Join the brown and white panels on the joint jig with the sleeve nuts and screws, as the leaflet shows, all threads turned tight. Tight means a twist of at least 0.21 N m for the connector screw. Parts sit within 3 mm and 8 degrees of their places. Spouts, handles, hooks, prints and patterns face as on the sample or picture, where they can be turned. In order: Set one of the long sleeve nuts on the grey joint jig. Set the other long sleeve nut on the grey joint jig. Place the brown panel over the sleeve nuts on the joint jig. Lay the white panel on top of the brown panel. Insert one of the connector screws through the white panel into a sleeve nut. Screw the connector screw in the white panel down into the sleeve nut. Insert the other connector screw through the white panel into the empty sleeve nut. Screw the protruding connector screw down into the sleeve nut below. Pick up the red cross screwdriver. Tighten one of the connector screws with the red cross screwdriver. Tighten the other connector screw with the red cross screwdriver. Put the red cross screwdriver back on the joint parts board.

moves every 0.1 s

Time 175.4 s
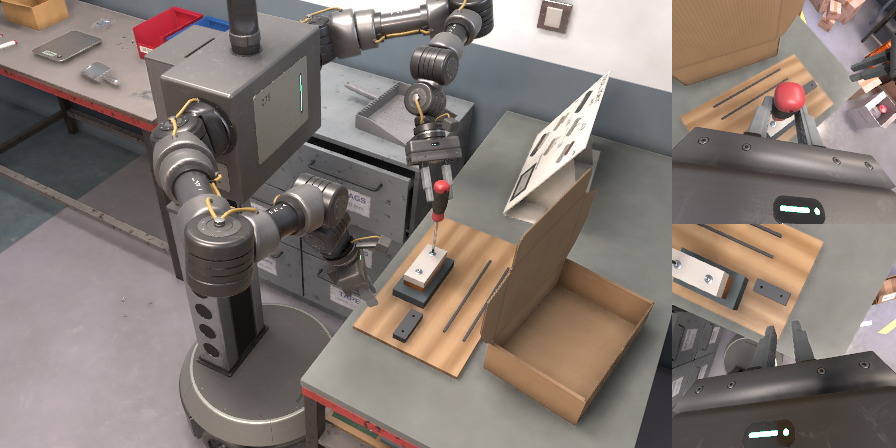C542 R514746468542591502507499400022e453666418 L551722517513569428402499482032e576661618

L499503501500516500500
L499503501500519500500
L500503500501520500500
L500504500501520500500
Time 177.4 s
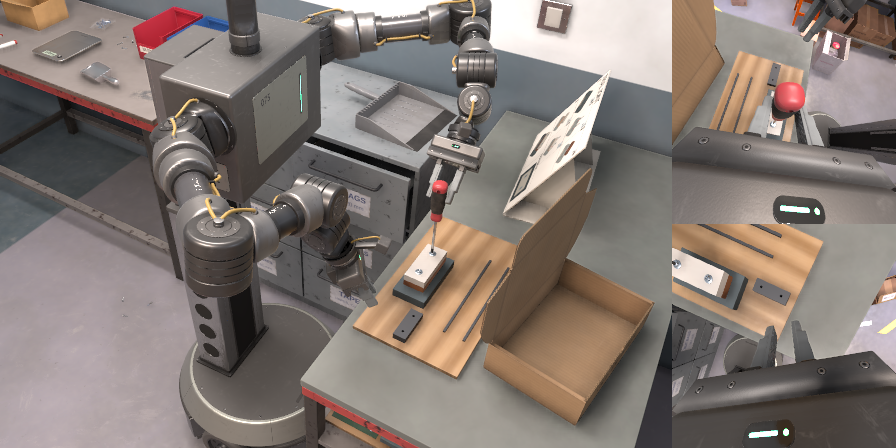C542 R514746468542591502507499400022e453666418 L550722517464569437413500549032e577669624

hold
hold
L501503501501504500500
L500504501501511500500
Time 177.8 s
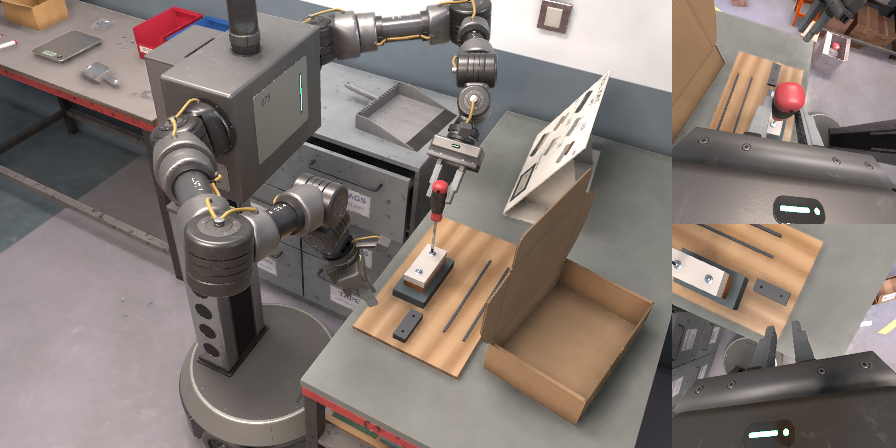C542 R514746468542591502507499400022e453666418 L550722517463569437413500550032e577669624

L500504501501517500500
L500504499502519500500
L501504499502520500500
L499504501501520499500
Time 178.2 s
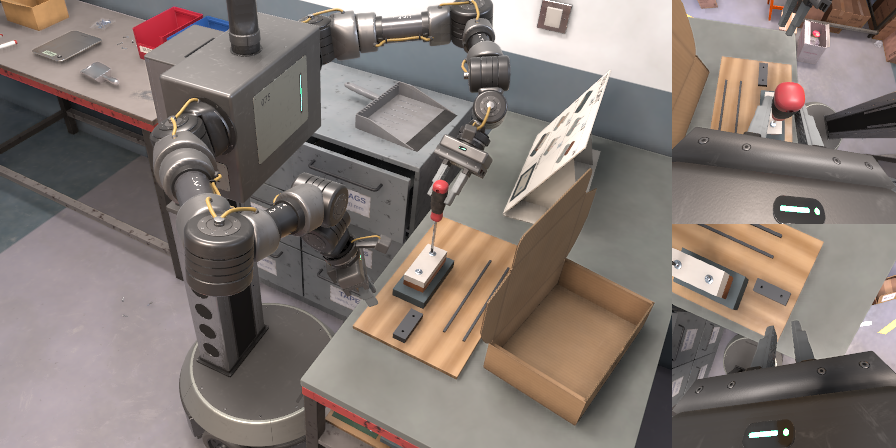C542 R514746468542591502507499400022e453666418 L550722517449569448427498569032e577667617

L499504501501520499500
L499504501501520499500
L499504501501520499500
L499504501501520499500
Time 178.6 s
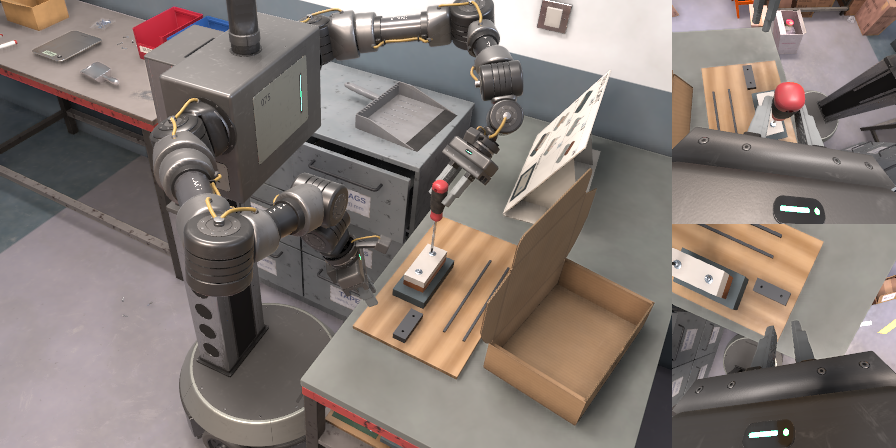C542 R514746468542591502507499400022e453666418 L550722518438568462448499585032e575662607

L499504500501520499500
L501504501501520500500
L501504501501516500500
L500503500501509499500
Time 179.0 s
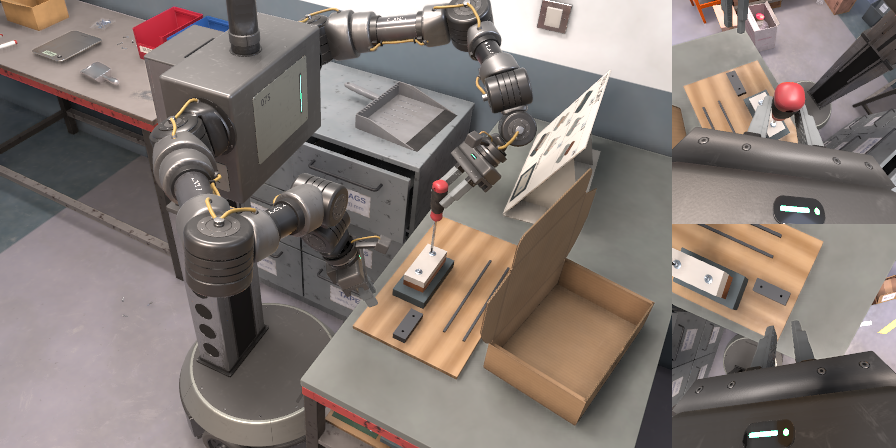C542 R514746468542591502507499400022e453666418 L550722518430568479470499595032e571656594

hold
hold
hold
L501503501500496500500
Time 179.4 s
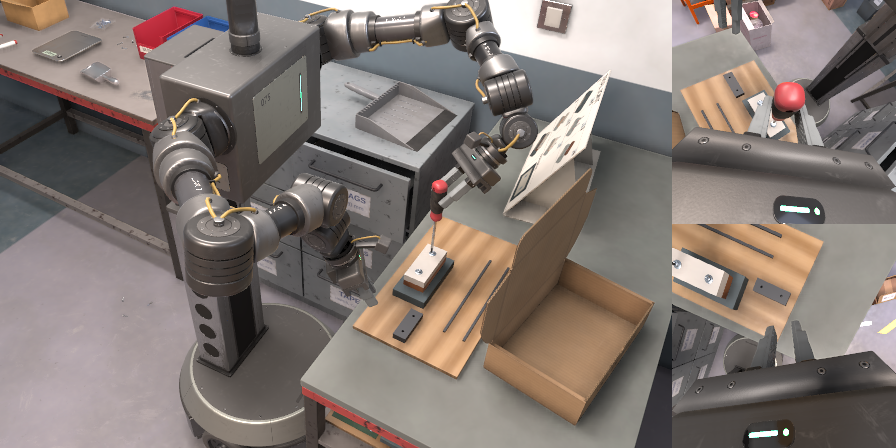C542 R514746468542591502507499400022e453666418 L550722518430569481473499596032e570655592

L502503501500493500500
L502502503499493500500
hold
hold
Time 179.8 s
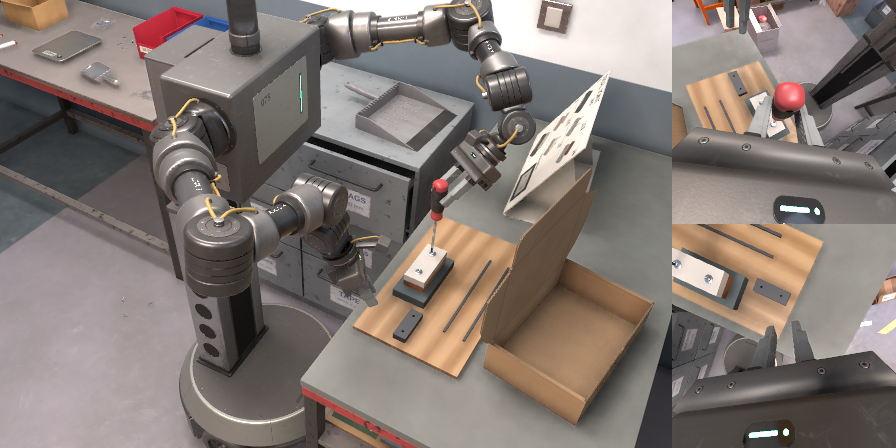C542 R514746468542591502507499400022e453666418 L550722518431567475466500594032e572658598

hold
hold
L500503499502504499500
L500503501501511499500
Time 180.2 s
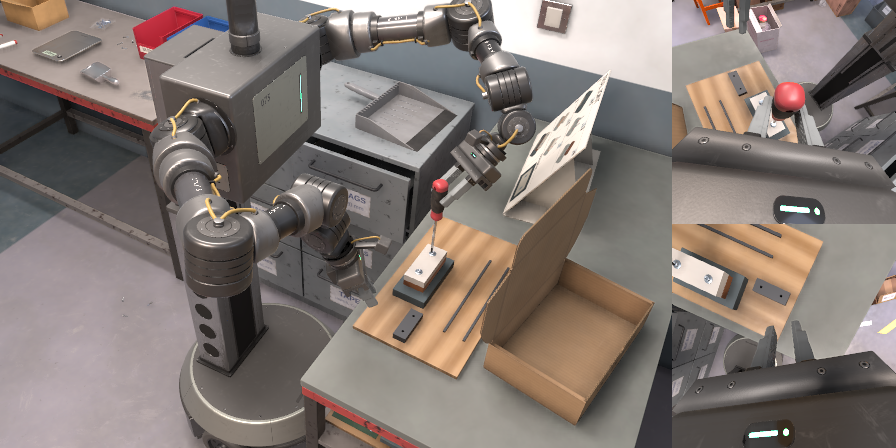C542 R514746468542591502507499400022e453666418 L550722518430568476467500595032e572658597

L500503501501517499500
L500504499502520499500
L500504500502521499500
L500504500502521499500
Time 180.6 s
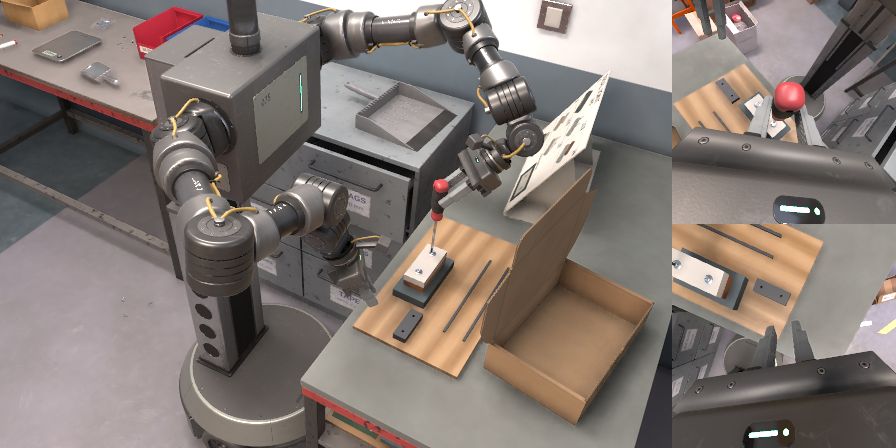C542 R514746468542591502507499400022e453666418 L551722518426567494491499600032e565652582

L501503501501517499500
hold
hold
hold
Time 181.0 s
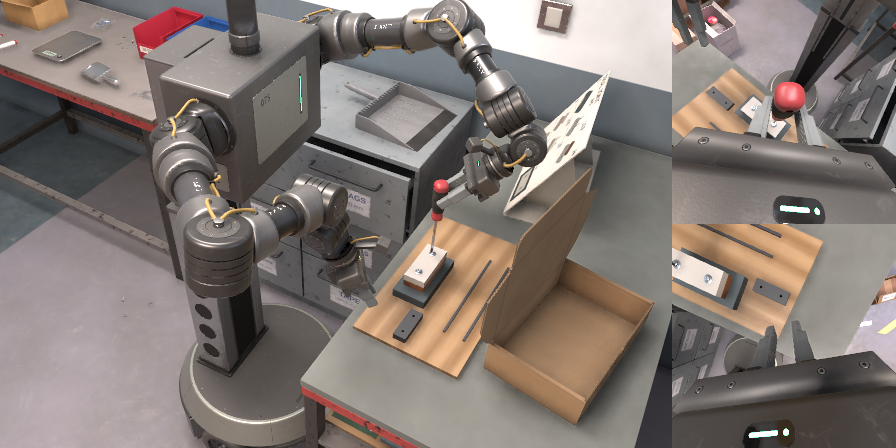C542 R514746468542590502507499400022e453666418 L551722518426567505506499600032e559650573

L499503503500496498500
L498502501501492497500
L498502501501493497500
hold
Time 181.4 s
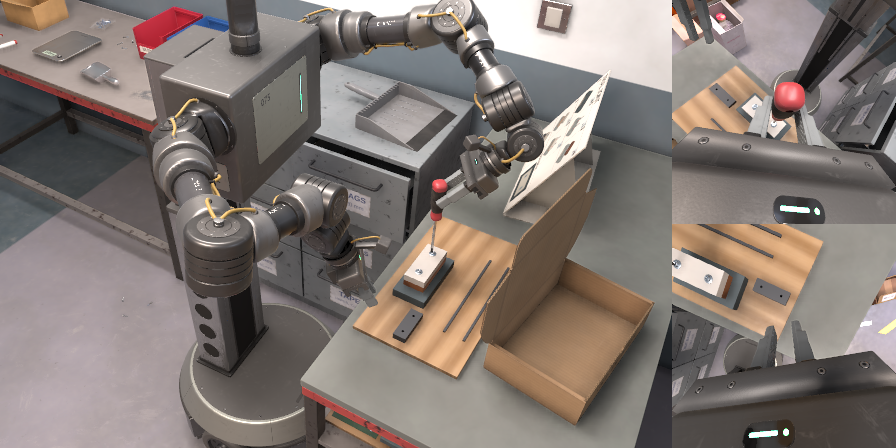C542 R514746468542591502507499400022e453666418 L550722518427569499499500600032e562650578

hold
hold
L500496501501498499500
L500490501501496499500
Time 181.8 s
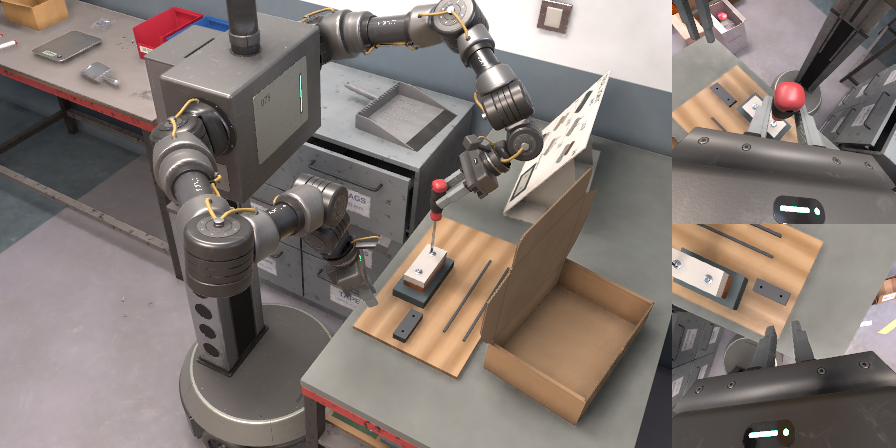C542 R514746468542591502507499400022e453666418 L550722518428569499498500600032e562650579

L499487499501492499500
L499490500500487500500
L498494498500482500500e519507538
L498498498500479500500
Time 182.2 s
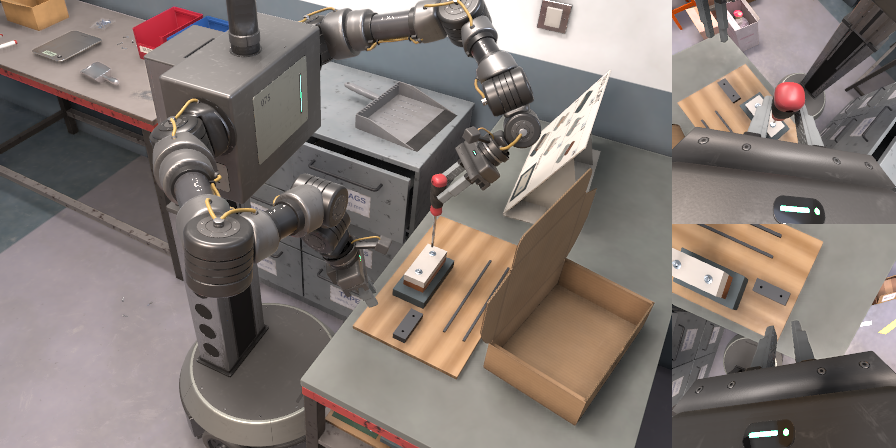C542 R514746468542590502507499400022e453666418 L549718518429570488482499598032e566650588

L499499498500479500500
L501500499499479501500
L499499499499479500500
L499500499499479500500
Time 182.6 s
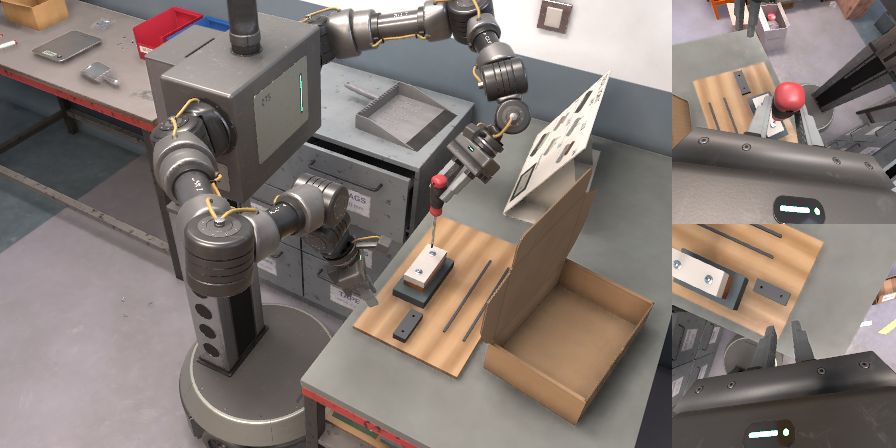C542 R514746468542591502507499400022e453666418 L549718517435570469456499590032e573656603

L499499499499479500500
L500500498500479500500
L500499498500479500500
L500499500499479500500
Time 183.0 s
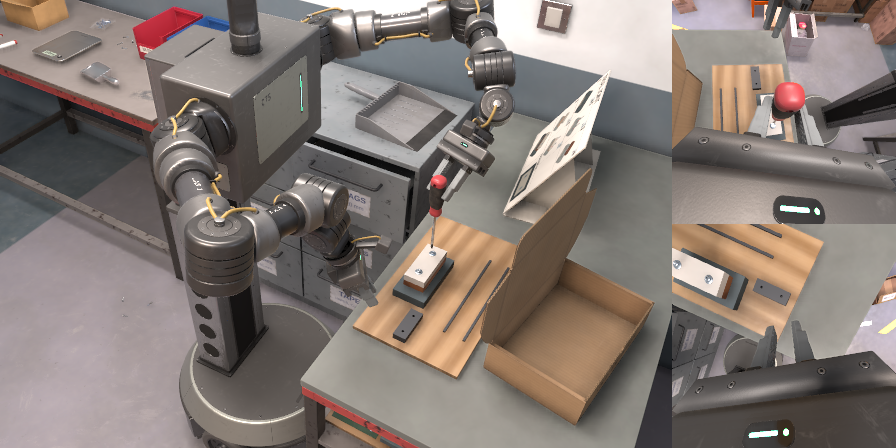C542 R514746468542591502507499400022e453666418 L549718517447570452433500574032e576661614

L502499500499479501500
L502500501499479501500
L501499500499480500500
L500500499500479500500
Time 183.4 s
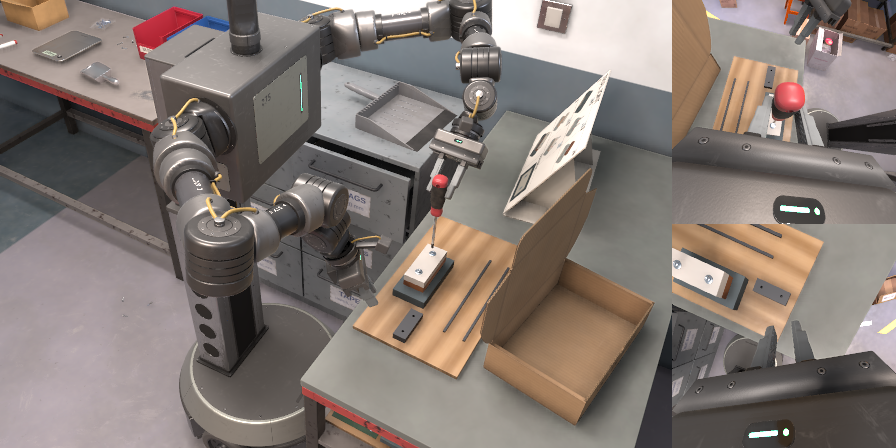C542 R514746468542591502507499400022e453666418 L550718517459569440417500556032e577665623

L500500499500479500500
L501500500500479500500
L502500502499479500500
L502499501500479500500
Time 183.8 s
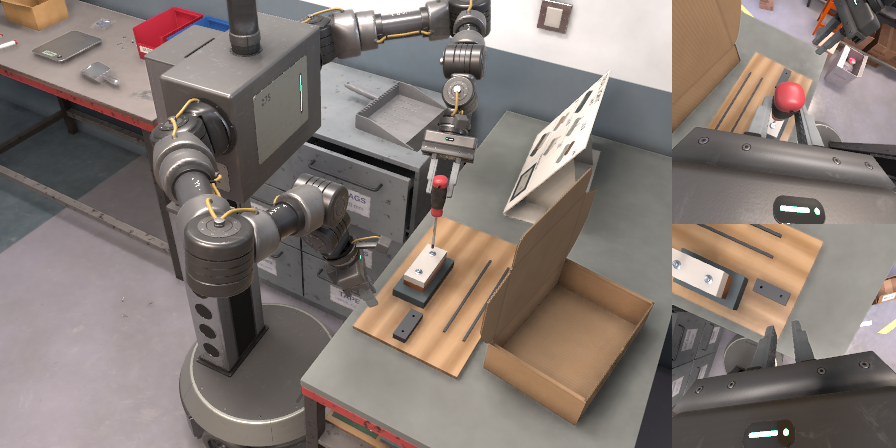C542 R514746468542591502507499400022e453666418 L550718516480569430404500528032e577666626

L502500501500479500500
L500500501500479499500
L501500502500480500500e497486488
L501500502500481500500
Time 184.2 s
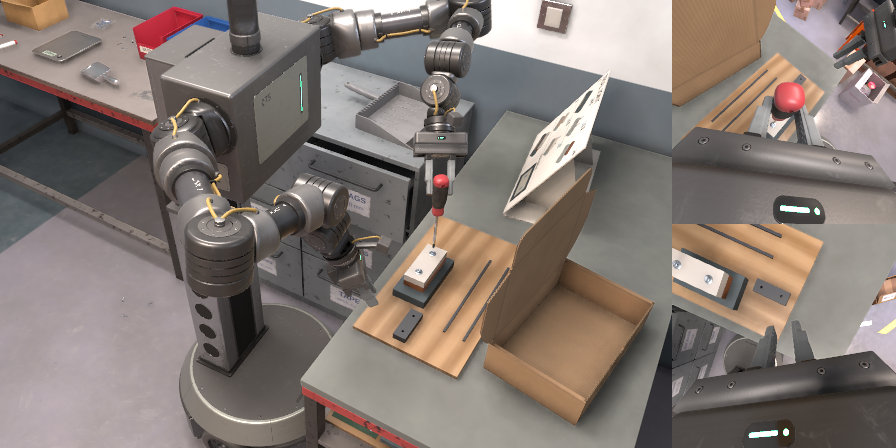C542 R514746468542591502507499400022e453666418 L551718517500569427400500500032e576663623

L502500502500484500500
L501502502500487500500
L501505501500492500500
L500508501500496500500
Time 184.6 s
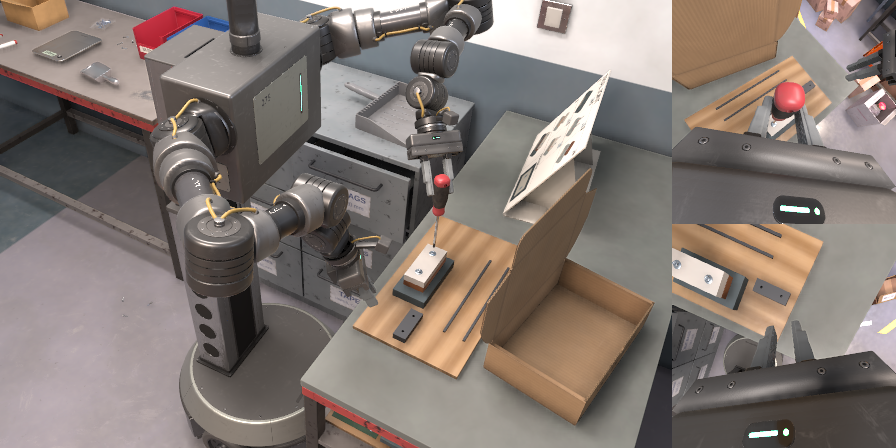C542 R514746468542591502507499400022e453666418 L551719518513569428402500483032e575659619

L500508501
hold
hold
L499500500
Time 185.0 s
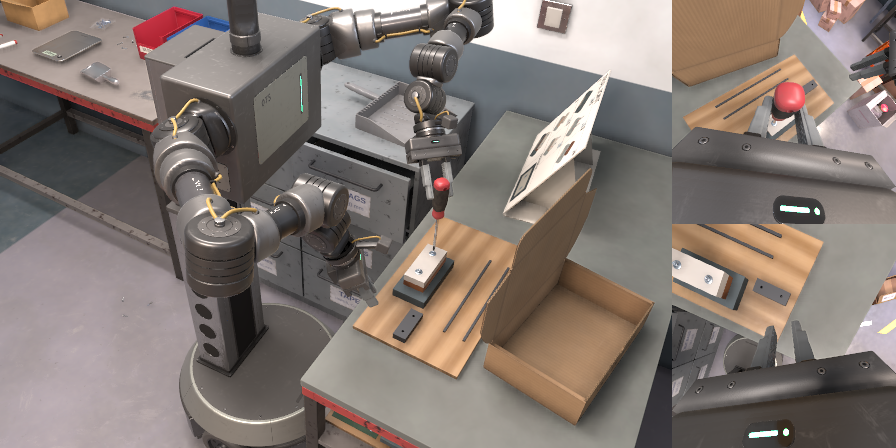C542 R514746468542591502507499400022e453666418 L551721518514569429402500482032e576660618

hold
L500501500
hold
hold
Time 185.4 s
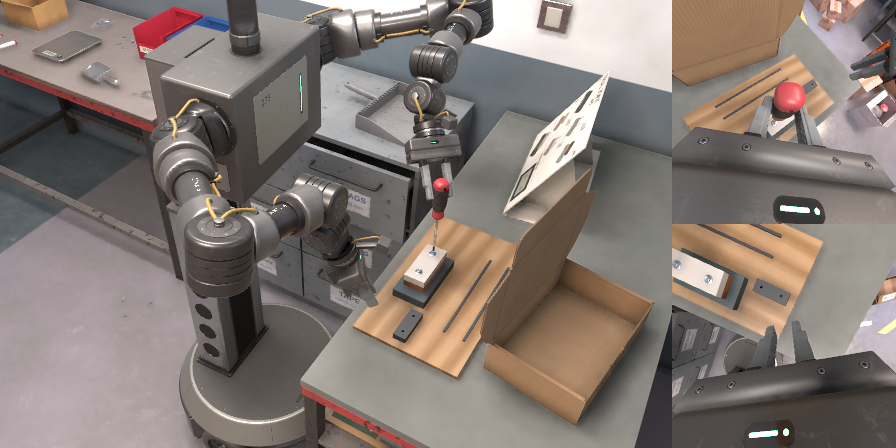C542 R514746468542591502507499400022e453666418 L551721518514569429402500482032e576661618

hold
hold
L499499500
L498498498
L498498497
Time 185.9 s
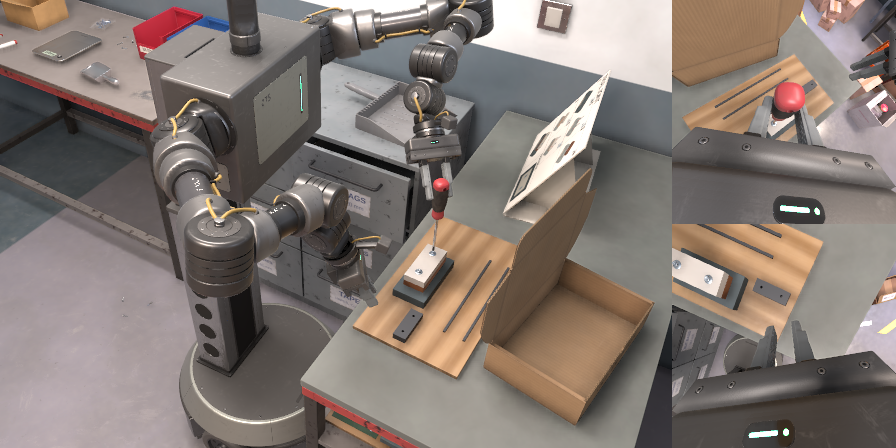C542 R514746468542591502507499400022e453666418 L551721517514569429402500482032e576660618

L498499497
L499502499
L500503500
L500503500
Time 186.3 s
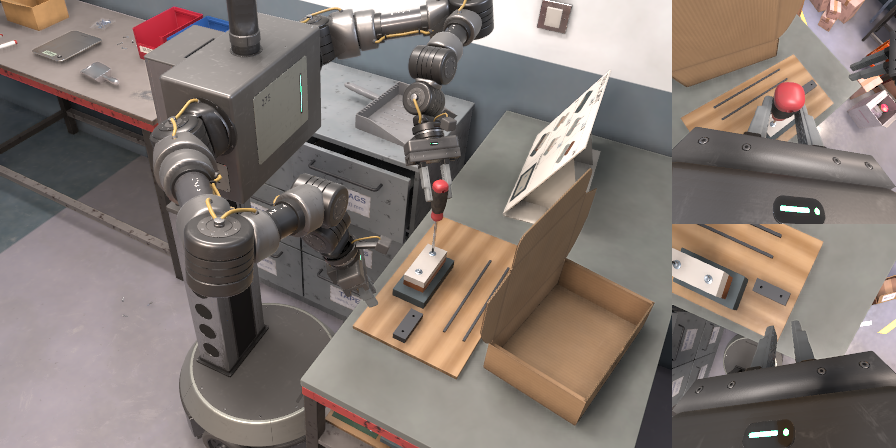C542 R514746468542591502507499400022e453666418 L551722517514569429402500482032e576661617

L500502500
hold
hold
L500500500500501500500
L499502501500507500500
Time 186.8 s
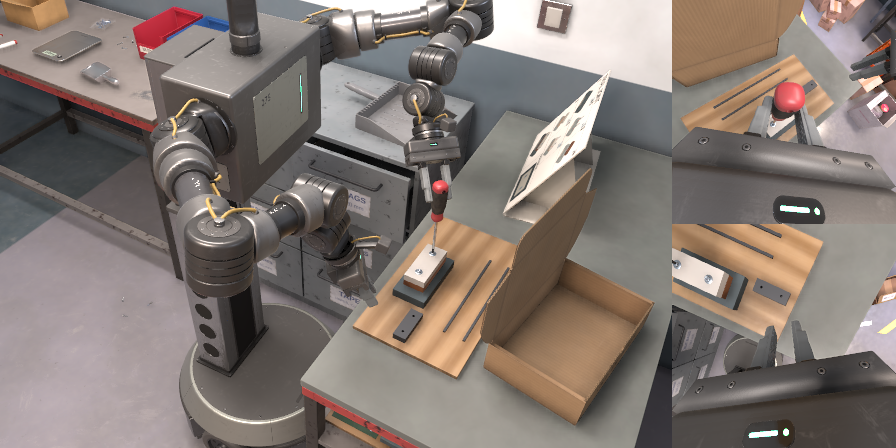C542 R514746468542591502507499400022e453666418 L551722517514569429402501482032e576661617

L499503501500514500500
L499504501500519500500
L499504502500521500500
L500504500501520501500
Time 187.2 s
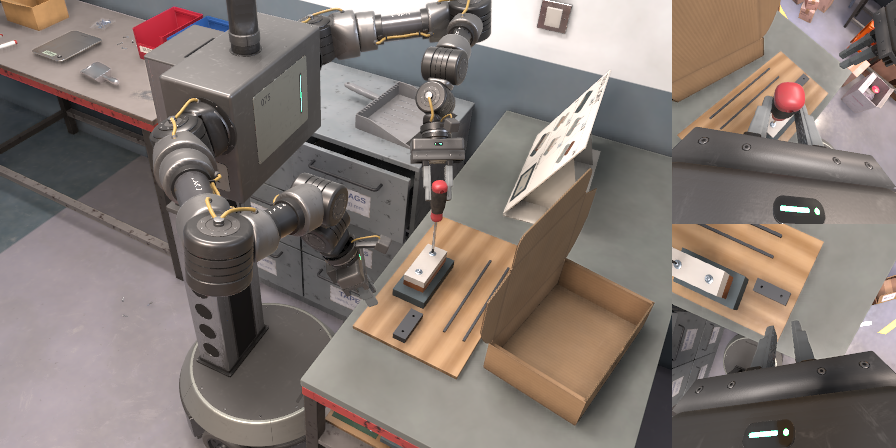C542 R514746468542590502507499400022e453666418 L550722517501568427400501499032e577667624

L499504501501520500500
L500504500501520500500
L500504501501520500500
L500504501501520500500
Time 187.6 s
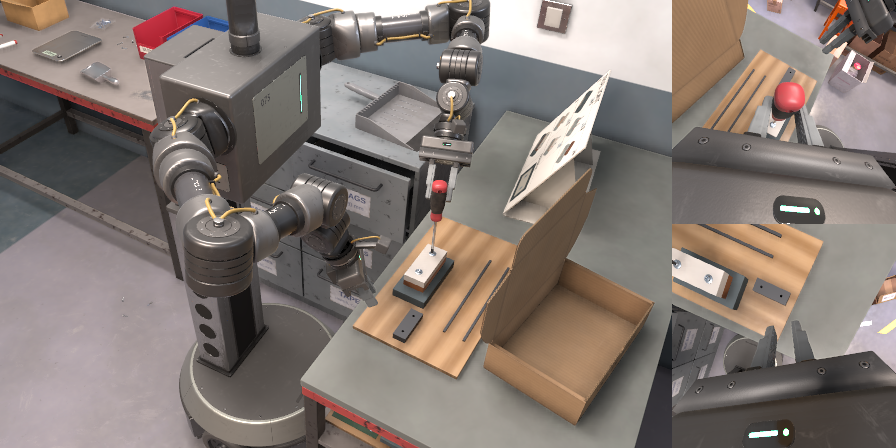C542 R514746468542590502507499400022e453666418 L550722517480568430404500528032e577670627

L499504501501521499500
L499504501501520499500
L499504501501519499500
L500504501501513500500
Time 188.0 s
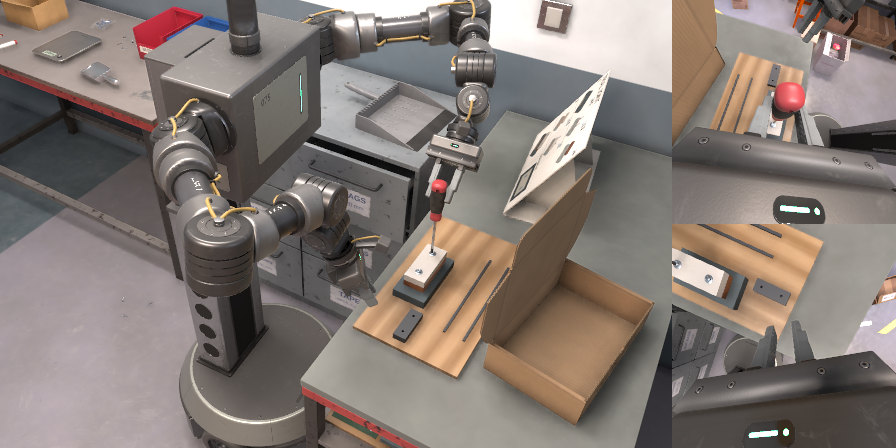C542 R514746468542591502507499400022e453666418 L550722517463568437414501552032e577670624

hold
L501504500
hold
hold
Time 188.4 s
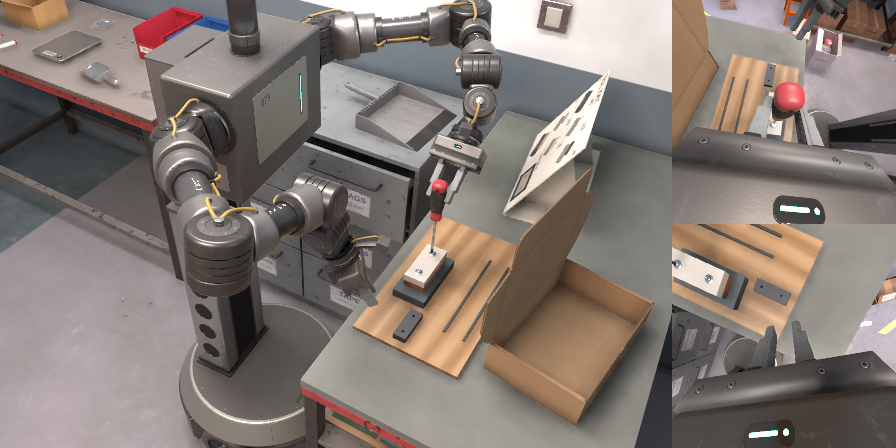C542 R514746468542590502507499400022e453666418 L550722518459568439417500556032e577670623

L499503498502495499500
L499503497503491499500
L499503498502492499500
L501503500501496500500
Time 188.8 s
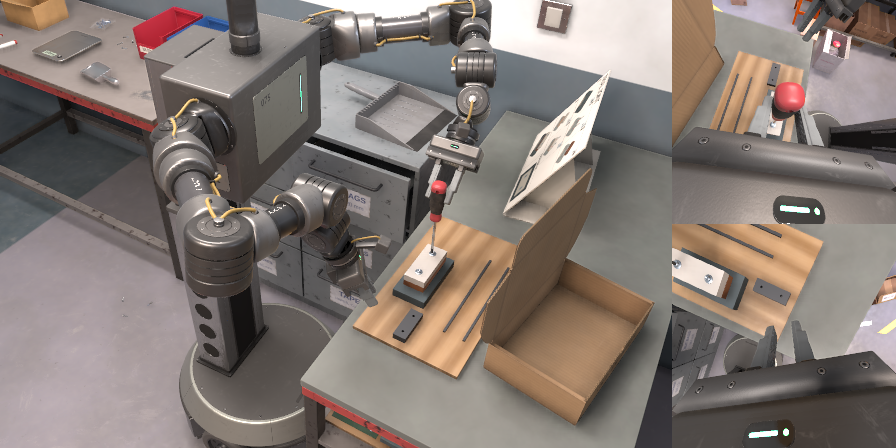C542 R514746468542591502507499400022e453666418 L550722517465569437413500549032e577669623

hold
L501503500
hold
L500503500501504500500
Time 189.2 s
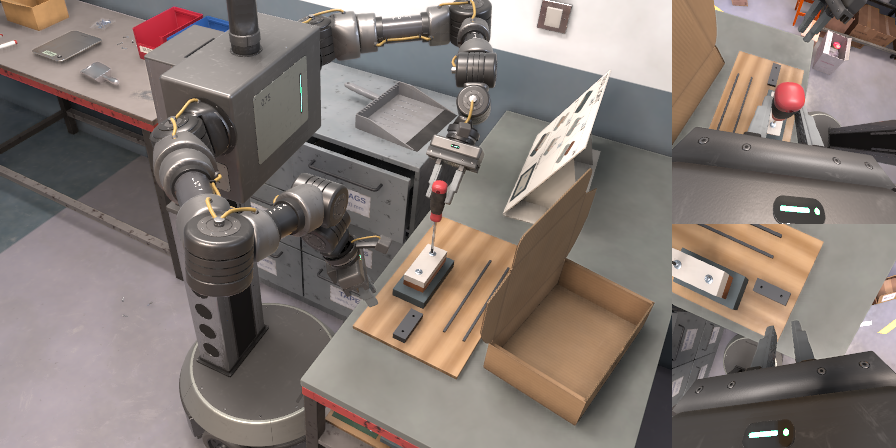C542 R514746468542591502507499400022e453666418 L550722517464569437413500549032e577669623

L500504500501511500500
L500504501501517500500
L500504501501520500500
L498504501501520499500
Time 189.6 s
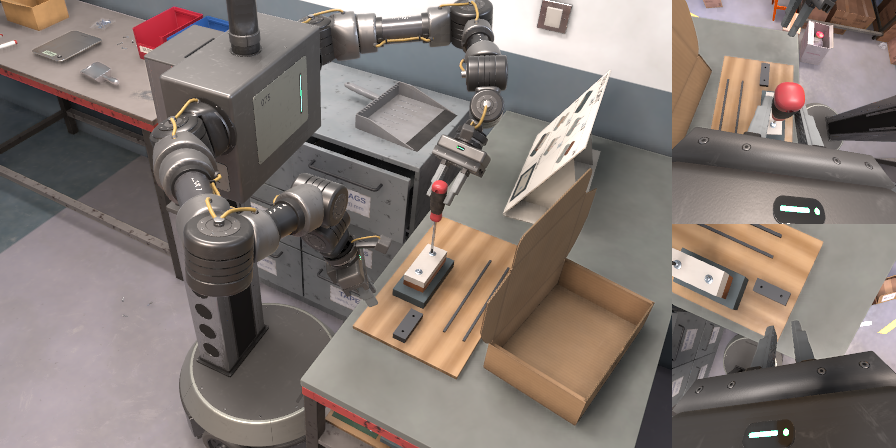C542 R514746468542590502507499400022e453666418 L550722517453569445423499564032e577668619

L499504501501520499500
L499504501501520499500
L500504501501520500500
L499504502501520499500
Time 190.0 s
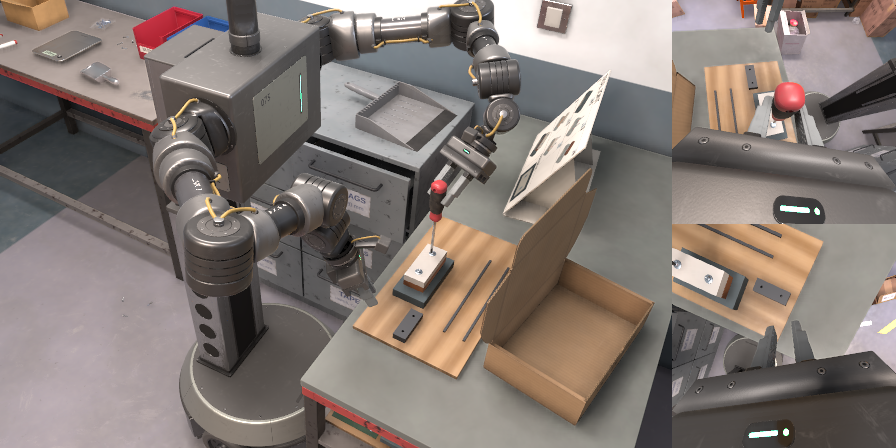C542 R514746468542591502507499400022e453666418 L550722517439569460445500583032e576664610

L499504502501520499500
L499504502501520499500
L501504501501520500500
L500503501501517499500
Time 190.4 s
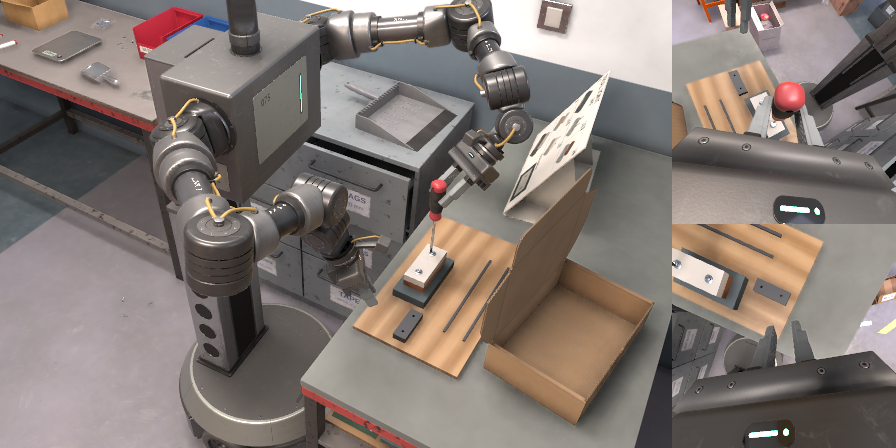C542 R514746468542591502507499400022e453666418 L550722518432569475465500594032e572659598

hold
hold
hold
hold
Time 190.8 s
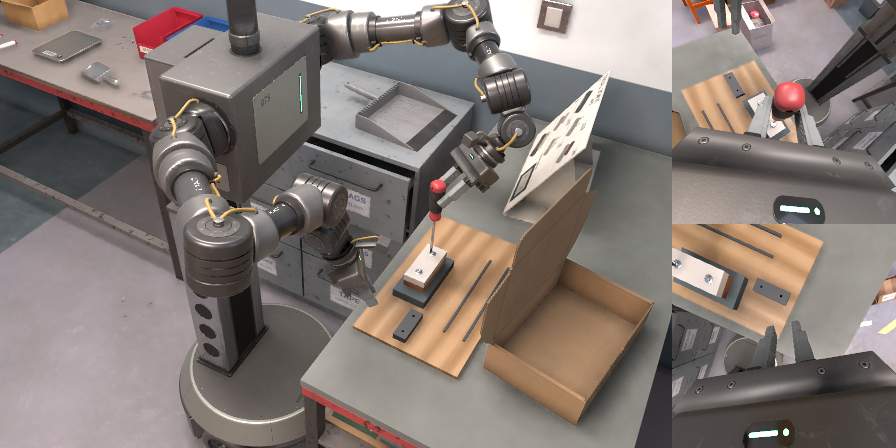C542 R514746468542591502507499400022e453666418 L549722518430569480473500596032e570656593

L502503501500496500500
L502502499501492500500
hold
hold
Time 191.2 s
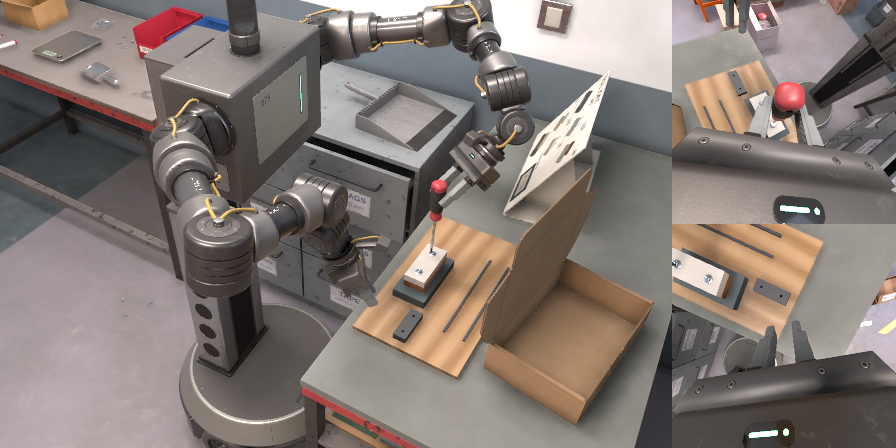C542 R514746468542591502507499400022e453666418 L550722518431569476466499594032e572658597

L500502501500499499500
hold
hold
hold
L501502500501504500500
